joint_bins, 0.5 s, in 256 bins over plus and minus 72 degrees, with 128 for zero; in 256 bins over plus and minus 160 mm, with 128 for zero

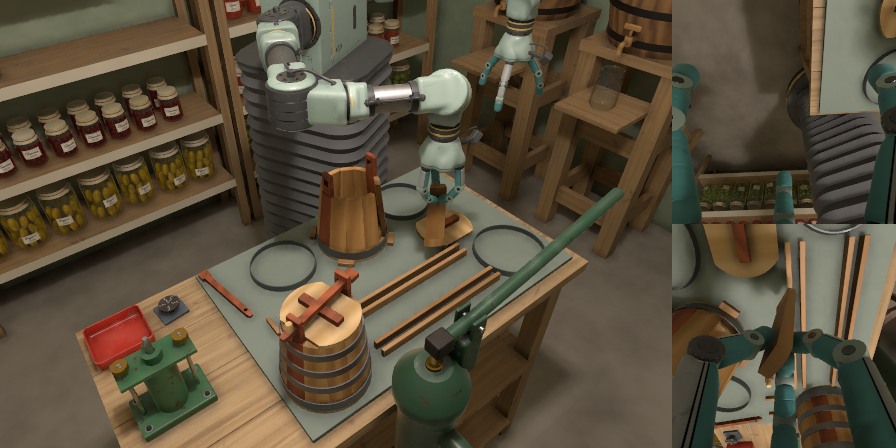R joints 94 58 -94 95 -122 107 -116, 508 -363 203, 1 1 -100, 49 -87 0, 9, tips 0 -17 146, 8 6 144, -9 6 144. L joints 97 13 -86 79 -125 119 -64, 544 27 276, 0 0 -100, 0 -100 0, 142, tips 0 82 147, 71 -41 147, -71 -41 147. Torso joints 410. Base. Camera 742 -1198 856, -38 66 -65, 88 47 -4

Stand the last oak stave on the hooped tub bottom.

132 135 122 141 131 123 81 0 128 128 128 128 128 128 128 128 128 128 128 128 128 128 128 128 255 128 128 128 128 128 128 128 128 128 128 128 128 128
